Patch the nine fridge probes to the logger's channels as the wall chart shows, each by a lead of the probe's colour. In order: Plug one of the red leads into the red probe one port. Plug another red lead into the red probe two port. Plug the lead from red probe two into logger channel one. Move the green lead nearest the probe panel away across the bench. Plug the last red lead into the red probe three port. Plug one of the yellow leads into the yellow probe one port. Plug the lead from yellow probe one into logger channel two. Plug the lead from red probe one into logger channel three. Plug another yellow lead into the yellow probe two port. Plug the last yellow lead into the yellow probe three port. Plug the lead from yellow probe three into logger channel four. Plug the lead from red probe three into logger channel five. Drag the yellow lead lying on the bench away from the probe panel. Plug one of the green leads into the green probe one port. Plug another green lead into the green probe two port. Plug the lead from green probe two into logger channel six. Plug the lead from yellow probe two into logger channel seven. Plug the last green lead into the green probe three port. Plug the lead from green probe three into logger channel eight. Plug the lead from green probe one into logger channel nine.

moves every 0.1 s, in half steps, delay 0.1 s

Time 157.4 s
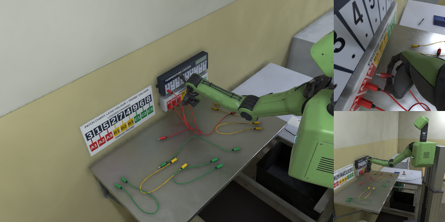C540 R506737543443582503567543561001t517535606i524557607m506546562r489544555e574695480

Rt504511494i497489493m501499501
R500500500500502500500
R501502499499506501500
R500502497497510503500t503511495i501490494
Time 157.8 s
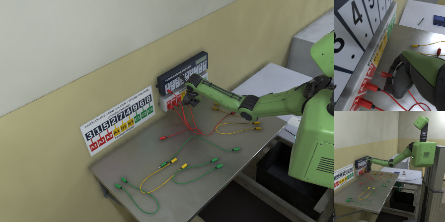C540 R506738543443582504567544559001t519535606i519557607m507545563r489544555e574695480

R500502497497510503500
R500502497497510503500
R500502497497510503500
R500502497499508501500
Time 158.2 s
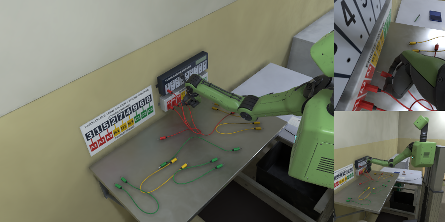C540 R506738543442581507571546553001t519535606i520558607m507545563r489544555e573695480

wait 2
R500500500500500500500
hold
R497500500500498500500
R494502503500494500500
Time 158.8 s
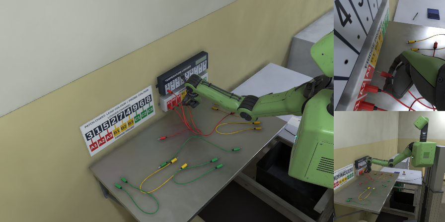C540 R506738543442581507571547552001t519535606i520558607m507545563r489544555e573695480

R492504503501492499500
R492502503501492499500
R492502503500494500500
R492500506500496500500
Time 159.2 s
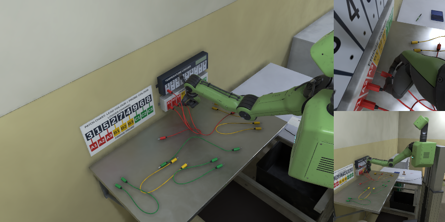C540 R504739544442581504569546556001t519535606i520558607m507545563r489544555e572694480

R493500504
R496500504
R496500504
R496498504
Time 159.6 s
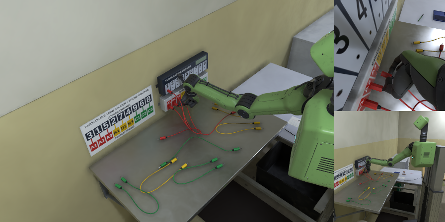C540 R503739545442581503568546557001t519535606i520557607m507545563r489544555e571692481

R496498504t503512494i501489493
R496498504500500500500t503514492i502486491
Rt503517491i502484490
Rt503519489i503483489
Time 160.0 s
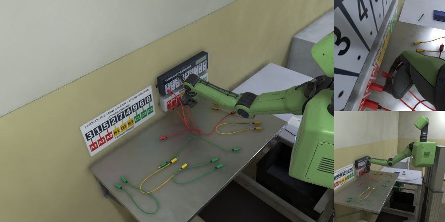C540 R503739545442581503568547557001t519535606i518557607m507545563r489544555e570692481

Rt504521488i504481488
R501500501t504523486i505480486
R504500496
R506504494t504522486i505479485
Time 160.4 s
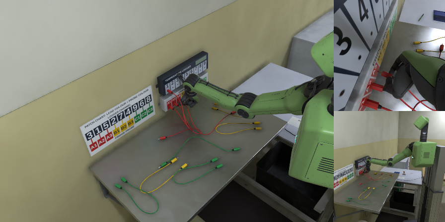C540 R503739544442581504568546557000t519536606i518558607m507545563r489544555e571693481

R506506494500500500500t503518489i504482488
Rt502514492i503486491m500501498r500500499
R499502501t501510495i502490494
R494500506m500500499
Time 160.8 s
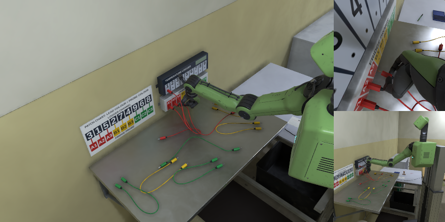C540 R504740544442581504568546557001t519535606i518558608m507546561r489544555e571693480

R493500504m500500501
R494500503
R497500503
R497498503i503488493r500500501
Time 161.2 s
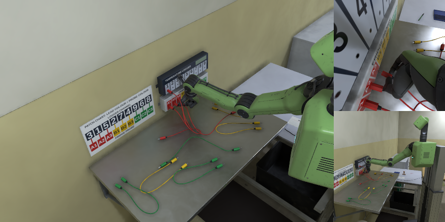C540 R503740545442581503568547556001t519535606i518558608m507546562r489544555e570692481

R497498503500500500500t502514493i503486492
R496498504t502516492i501483489
Rt503518489i498481486
Rt504514492i502486490
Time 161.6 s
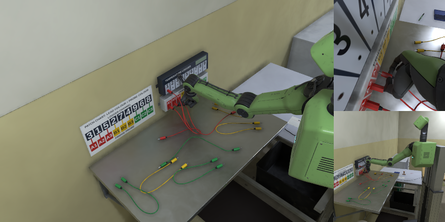C540 R502740545441581503568547557001t518535606i519557608m507546562r489544555e570692481

Rt504514493i502487491
Rt504516491i503485490
Rt504519490i504483489
R501496504500504500500t504522487i505480486
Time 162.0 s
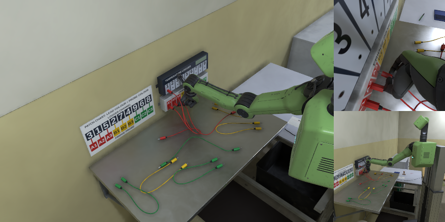C540 R502740545441581503568547557001t518535606i519557607m507546562r489544555e570692481

R503486506499508501500t504523486i505480485
R502484510499510501500
R499490510
R494494509
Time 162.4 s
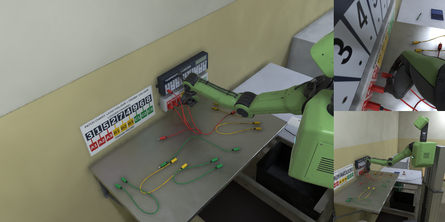C540 R503738546441581505570547553001t516535606i518557607m507546562r489544555e570691481

R493496510
R494496509499502501500
hold
hold
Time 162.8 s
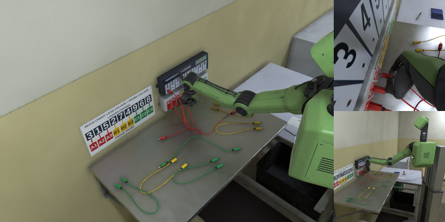C540 R502738546441581505570548552001t516535606i518557607m507546562r489544555e569690482

R497496506501500501500
hold
R496496504
hold
hold
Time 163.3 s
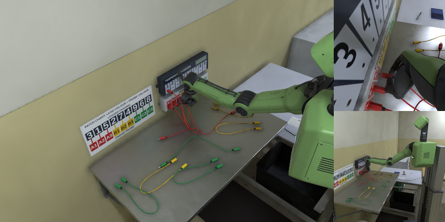C540 R502738546441581505570548553001t516535606i518557607m507546562r489544555e569690481

R495494509
R490494510499500501500
R489494512
R488494513500500503500
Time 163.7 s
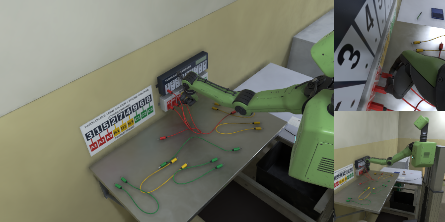C540 R501738547441581504570548552001t516535606i518557607m507546562r489544555e567688482

R486494514
R486494514500500503500
hold
R488494513t505522485i505479485
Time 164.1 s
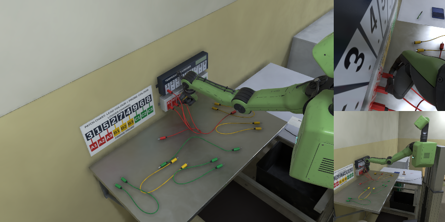C540 R501737547440580504570549552001t516536606i518557607m507546562r489544555e566686483

hold
hold
R499498504
R503500500503502500500
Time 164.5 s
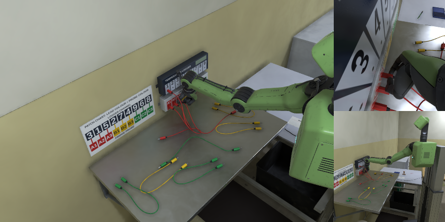C540 R500737548440580504570549552001t515536606i518558608m507546562r489544555e566686483

R506500497
R504500496t504518489i504483489
R506500497t501506497i501494497
Rt499499500i500501500
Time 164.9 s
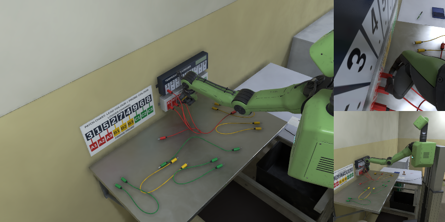C540 R501738548440580505570549552001t516535606i518557608m507546562r489544555e568688482

Rt499498500i500502500
Rt499497500i499503500
Rt499496499i499504499
Rt500496500i499505500m500499505r500498504
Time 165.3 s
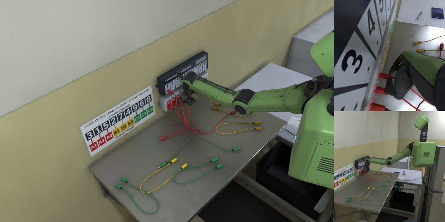C540 R502738548441580505570549552007t515531606i518561608m507546562r489544555e568688482

R497500500t502497500m500499506r500499505
Rt502500500m500500506r500499505
Rm499500506r500499505
Rm499499505r500499504
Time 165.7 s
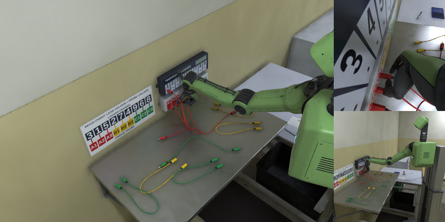C540 R501738548440580505570549552010t517529606i517564608m507545569r490542562e568688482

Rm500499504r501498504
Rm500500502
R501498499m500500502r500499502
R508490497501500499500
R517482494503502497500
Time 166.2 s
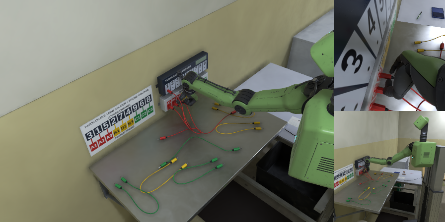C540 R501737547440580506570549552009t517530606i517565608m506544574r490540566e569689482

R525478491503502497500
R529476487504502496500i500499500
R539474477506502494500
R549476467506502494500
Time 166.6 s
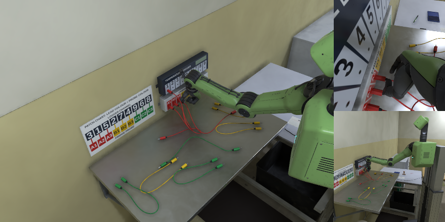C540 R507732545442581509572545552009t517530606i517565608m506543574r490540566e575695481

R545480465504502496500
R533486471501502496500
R515492484
R504498496
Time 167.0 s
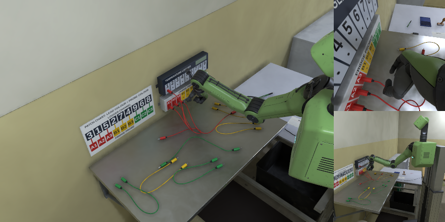C540 R516729539445583512574541553009t517530606i518564608m506543574r490540566e582700480

R500500500500500500500
hold
hold
hold
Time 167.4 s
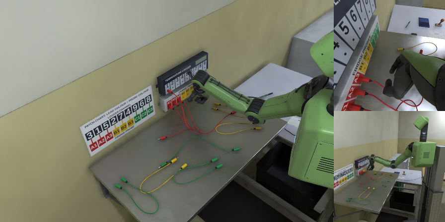C540 R516729539446583512574541552009t517530606i518564608m506543574r490540566e582700480

R499492499e500490500
R499476499e500476500
R500458500e499462501
R500446500e499456501
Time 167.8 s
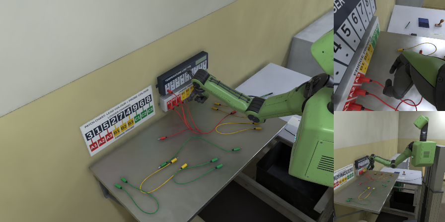C540 R516725539446583512574541552009t517530606i518564608m506543574r490540566e582696480

R500448500e499456501
R500456500e500458500
R500460500e500458500
R500458500e500458500
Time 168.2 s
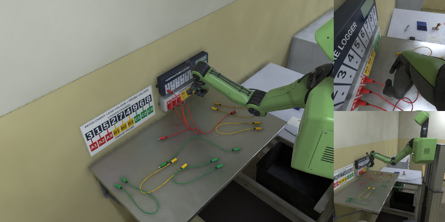C540 R516715539446583512574541553009t517530606i518564608m506543574r490540566e582687480

R500462500e501460499
R500476500e503468497
hold
hold
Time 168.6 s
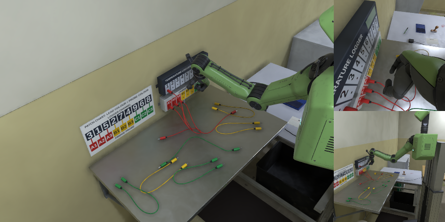C540 R516708539446583512574541553009t517530606i518564608m506543574r490540566e582680480

hold
hold
hold
B500500498
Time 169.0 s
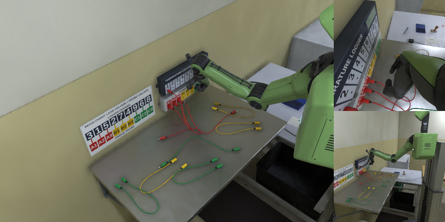C540 R516709539446583512574541553009t517530606i518564608m506543574r490540566e582680480

B500500494
B500500487
B500500479
R503500500 B500500472
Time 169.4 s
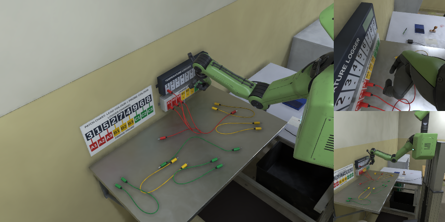C540 R521709542446583514576541550009t517530606i518564608m506543574r490540566e585680481

B500500466
B500500460
B500500454
R500500500 B500500448
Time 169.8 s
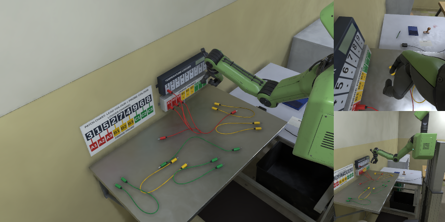C540 R540709551448583520581541541009t517530606i518564608m506543574r490540566e597680484

R502500501500500500500 B500500443
B500500438
B500500433
B500500428
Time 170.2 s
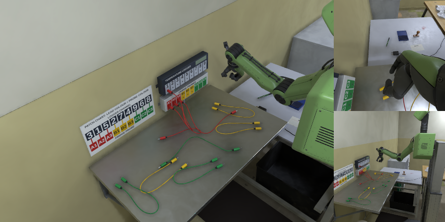C540 R572709562452583529587541526009t517530606i518564608m506543574r490540566e615680485

B500500424
B500500422
B500500419
B500500416
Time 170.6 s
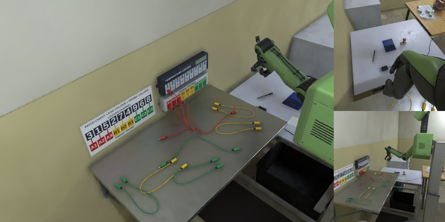C540 R613709566460583539591541505009t517530606i518564608m506543574r490540566e638680481

R502498498 B500500414
B500500413
B500500412
B500500412
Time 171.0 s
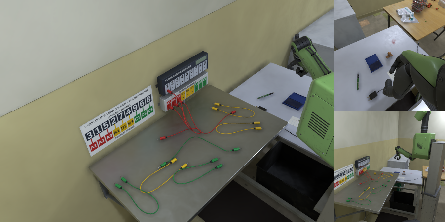C540 R660709560472583548589541482009t517530606i518564608m506543574r490540566e663680471

B500500412
B500500413
B500500415
B500500417
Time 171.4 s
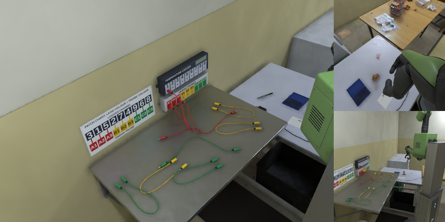C540 R703709542484583553582541460009t517530606i518564608m506543574r490540566e684680456

B500500419
B500500423
B500500427
B500500431
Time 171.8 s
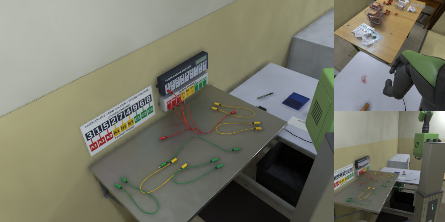C540 R737709517497583555571541443009t517530606i518564608m506543574r490540566e698680437

R498500501 B500500435
B500500440
B500500445
B500500451
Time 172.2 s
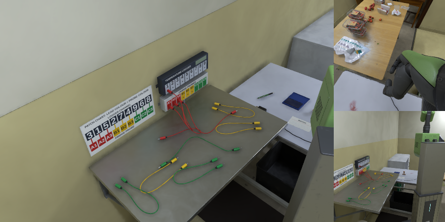C540 R759709492507583555560541431009t517530606i518564608m506543574r490540566e707680421

B500500457
B500500464
R497500500 B500500471
B500500477
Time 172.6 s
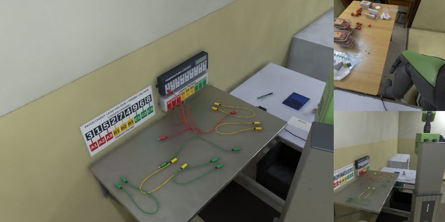C540 R770709476513583554552541425009t517530606i518564608m506543574r490540566e711680410

R499500501 B500500483
R499498501 B500500490
B503500497
R499500502 B512500500
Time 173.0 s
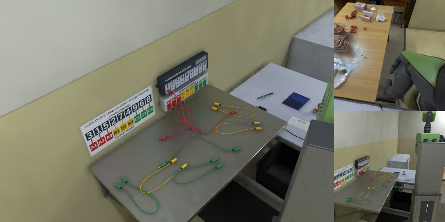C540 R773708470514583554549541423009t517530606i518564608m506543574r490540566e712680407

B527500501
B542500501
B553500501
B558500500
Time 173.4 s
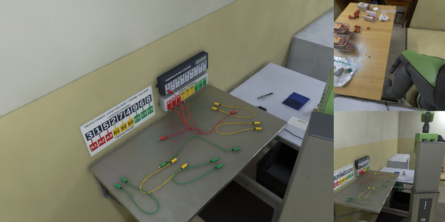C540 R780708485514583554549541423009t517530606i518564608m506543574r490540566e719680422

B557500500
B550500500
B539500500
B524500500
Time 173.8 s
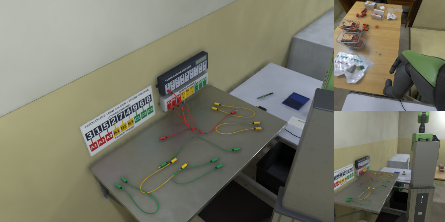C540 R790709504514583554549541423009t517530606i518564608m506543574r490540566e728680440

B509500501
B500500507
B498500516
B499500527
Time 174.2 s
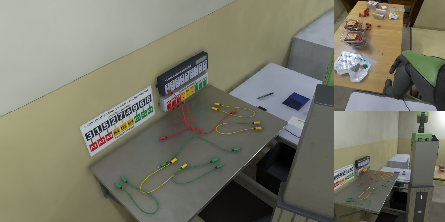C540 R789708508513583554551541424009t517530606i518564608m506543574r490540566e729680444

R499502507 B500500537
B501500547
R499500504500498500500 B500500555
B500500562
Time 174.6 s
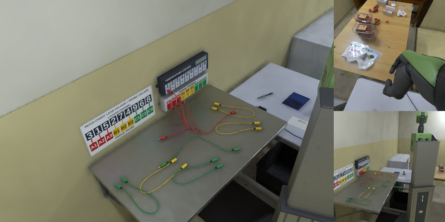C540 R776709529506583555560541432009t517530606i518564608m506543574r490540566e724680457

B500500568
B500500573
R499502503 B500500578
B500500581
